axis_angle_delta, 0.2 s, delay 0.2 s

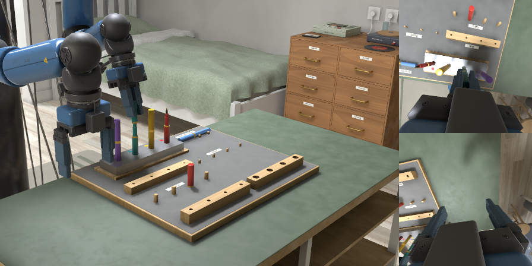R 611 -186 1015, 0 0 -100, 0 -100 0, 94. L 390 131 993, 32 0 -95, 0 -100 0, 16. Base. Camera 1453 -784 1474, -63 69 -36, 73 68 3

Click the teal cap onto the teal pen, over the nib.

right position: 0.0 0.0 0.0; rotation: -0.07 0.98 0.20 0.1
left position: -0.1 -0.1 -1.4; gripper: 0.0
base: 0.0 0.0 0.0
